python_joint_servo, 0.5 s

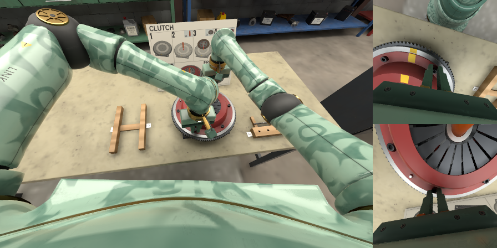R joints 65 6 -44 60 88 -130 -109, 585 -113 83, 0 0 -100, -17 98 0, 11. L joints 100 4 -112 105 111 -81 135, 353 -29 83, 1 0 -100, -18 98 0, 11. Torso joints 350. Base. Camera 128 1 528, 49 1 -87, 2 -100 0
right.servo_j([1.134, 0.112, -0.771, 1.045, 1.535, -2.272, -1.901])
right.gripper.move(0.011)
left.servo_j([1.743, 0.075, -1.949, 1.840, 1.932, -1.421, 2.353])
left.gripper.move(0.011)
torso.move(0.350)
base.move(0.000, 0.000, 0.000)

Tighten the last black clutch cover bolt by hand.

right.servo_j([1.115, 0.133, -0.761, 1.089, 1.542, -2.292, -0.816])
right.gripper.move(0.006)
left.servo_j([1.641, 0.134, -1.851, 1.853, 1.902, -1.558, 1.309])
left.gripper.move(0.000)
